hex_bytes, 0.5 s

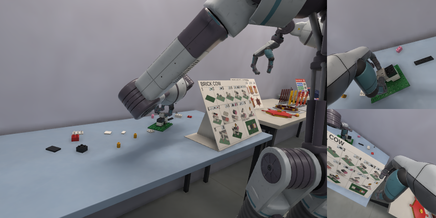R 582 13 1187, 15 98 -16, -64 22 74, 45, tips 21 26 153, 30 90 155, 5 91 154. L 20 329 1162, -2 100 3, 92 3 -39, 12, tips 24 -35 133, 27 -81 135, 9 -54 80. Base. Camera 394, 2 24 97, 100 -9 0

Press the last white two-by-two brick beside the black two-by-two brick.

800800800800800800A008008008008008008008008008007FD8057F38077F27D5FFF8008008008008008008007E67EF800800800
